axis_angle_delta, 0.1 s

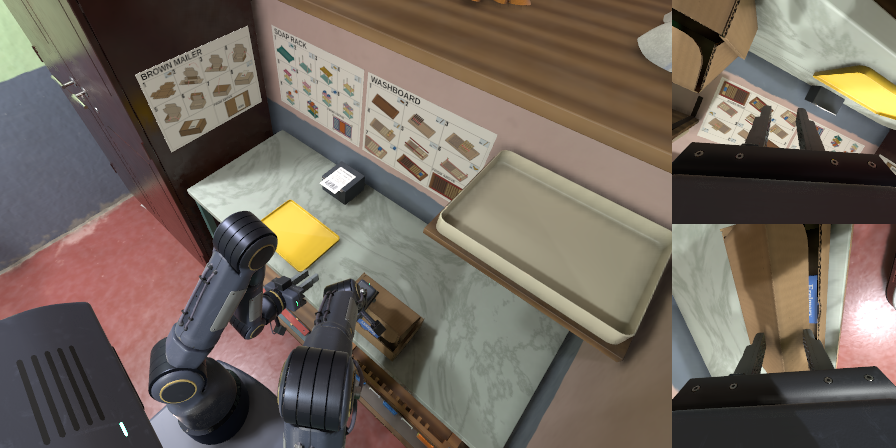R 487 32 917, 42 1 -91, -91 0 -42, 45. L 450 210 914, 96 3 -28, -14 92 -38, 30. Base. Camera 125 -199 1845, 44 41 -80, 69 -73 0

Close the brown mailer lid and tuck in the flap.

right position: -0.5 0.0 -1.2; rotation: 0.02 -1.00 -0.04 6.4; gripper: 4.4
left position: 3.2 3.6 0.3; rotation: -0.96 0.03 0.28 9.6
base: 0.0 0.0 0.0
